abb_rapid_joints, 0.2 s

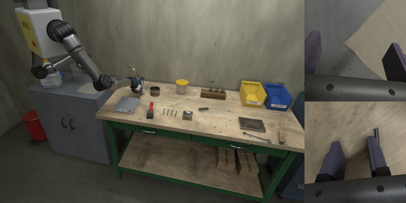R joints 16 23 -28 67 -157 42 10, 554 -293 22, 53 7 -85, 14 -99 0, 36. L joints -20 1 0 126 8 -79 151, 341 218 156, 45 -12 -88, -46 -88 -11, 94. Torso joints 655. Base. Camera -399 -1406 869, 59 59 -55, 70 -71 0
T_ROB_R: MoveAbsJ [16.1,23.2,-27.8,67.5,-156.6,42.3,9.9], vmax, fine, tool0;
T_ROB_R: g_MoveTo 35.6;
T_ROB_L: MoveAbsJ [-20.0,0.6,0.5,125.8,7.8,-79.0,151.3], vmax, fine, tool0;
T_ROB_L: g_MoveTo 94.0;
Set_torso [654.8];
Set_base [0.0,0.0,0.0];

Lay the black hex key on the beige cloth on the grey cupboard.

T_ROB_R: MoveAbsJ [15.6,24.1,-27.4,70.0,-156.7,44.1,10.5], vmax, fine, tool0;
